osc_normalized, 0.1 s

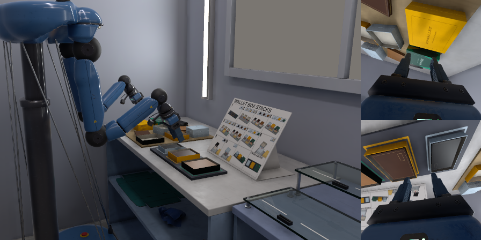R 478 -246 95, 44 3 -90, -2 100 3, 53. L 519 318 119, 52 -15 -84, 0 99 -17, 51. Base. Camera -192 -1632 513, 43 88 -21, 90 -44 1

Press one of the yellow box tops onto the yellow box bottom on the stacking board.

[0.009, 0.157, 0.009, 0.029, -0.009, 0.011, 0.16, -0.036, 0.077, -0.027, -0.054, -0.020, -0.019, -0.08, 0.000, 0.000, 0.000]
